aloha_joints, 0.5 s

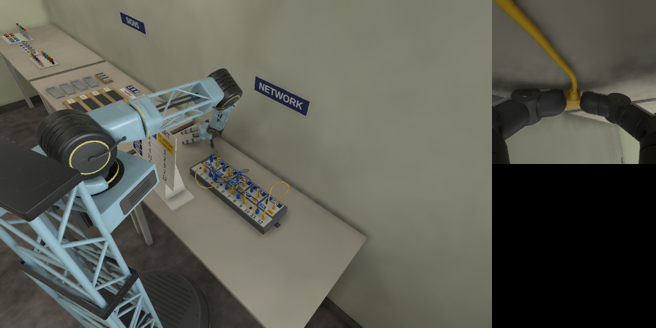R joints 19 90 32 73 -123 -13 -34, 886 180 10, 38 59 -71, -75 64 13, 12, tips 0 -20 158, 30 120 161, 0 15 160, -30 117 164. Torso joints 768. Base. Camera -250 -558 1050, 68 26 -69, 41 -91 6
[0.331, 1.577, 0.565, 1.267, -2.146, -0.230, -0.593, 0.08, 0.000, -0.020, 0.158, 0.030, 0.120, 0.161, 0.000, 0.015, 0.160, -0.030, 0.117, 0.164, 0.768, 0.000, 0.000, 0.000]

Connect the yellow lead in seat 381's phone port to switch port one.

[0.347, 1.518, 0.589, 1.350, -2.127, -0.154, -0.622, 0.00, 0.000, -0.011, 0.153, 0.030, 0.119, 0.162, 0.000, -0.001, 0.151, -0.030, 0.119, 0.162, 0.768, 0.000, 0.000, 0.000]
